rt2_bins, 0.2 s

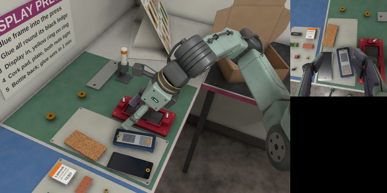R 594 165 145, 44 27 -86, 40 -91 -9, 72. Base. Camera 283 516 661, 45 -57 -69, -75 -66 6

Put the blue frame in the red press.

0 147 116 105 122 115 152 102 128 128 128
